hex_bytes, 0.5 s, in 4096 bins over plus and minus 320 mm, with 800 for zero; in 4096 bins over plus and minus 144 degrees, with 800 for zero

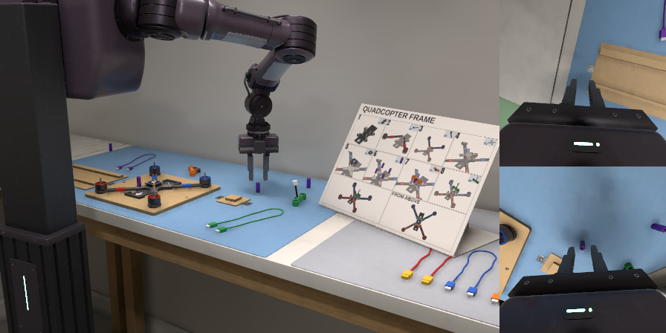R 22 443 1516, 0 100 0, 99 0 10, 30. L -662 362 1728, -9 92 37, 88 25 -41, 22. Base. Camera 494, 0 26 96, 100 1 0

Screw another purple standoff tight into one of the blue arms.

7FE800875800800800B93800800800800800800CBD800800800
